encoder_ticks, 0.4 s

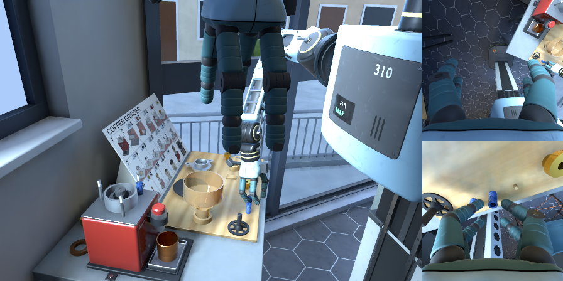R joints 37 94 -99 128 -119 42 -5, 165 -335 40, -15 15 -98, -69 -72 0, 27, tips 19 -22 131, 19 21 131, -19 21 131, -19 -21 131. L joints 142 42 -109 106 -50 97 -30, 383 151 506, 0 0 -100, 0 -100 0, 112, tips 19 66 131, 19 -66 131, -19 -66 131, -19 66 131. Torso joints 784. Base. Camera 460 435 605, -17 -89 -42, -98 17 3
2468,3120,918,3501,696,2528,1990,27,19,-22,131,19,21,131,-19,21,131,-19,-21,131,3662,2531,810,3258,1484,3155,1709,112,19,66,131,19,-66,131,-19,-66,131,-19,66,131,784,0,0,2048

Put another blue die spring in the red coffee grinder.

2465,3112,916,3493,690,2523,1994,14,19,-14,131,19,13,131,-19,13,131,-19,-13,131,3662,2531,810,3258,1484,3155,1709,112,19,66,131,19,-66,131,-19,-66,131,-19,66,131,784,0,0,2048
